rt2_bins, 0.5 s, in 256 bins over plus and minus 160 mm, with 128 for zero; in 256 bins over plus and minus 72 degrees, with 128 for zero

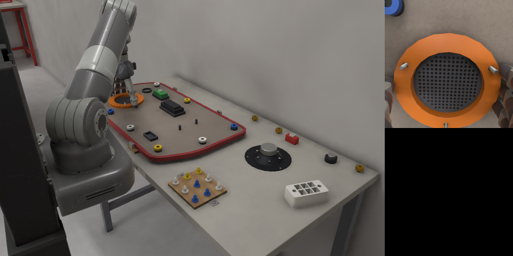R 381 618 909, -1 1 -100, -10 99 1, 152, tips 0 -92 176, 30 81 179, 0 88 179, -30 82 179. Base. Camera -54 -757 1516, 43 76 -48, 86 -51 -2

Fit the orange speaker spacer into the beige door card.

0 127 128 131 128 128 128 0 128 109 121 128 141 126 128 138 124 128 141 126 128 128 128
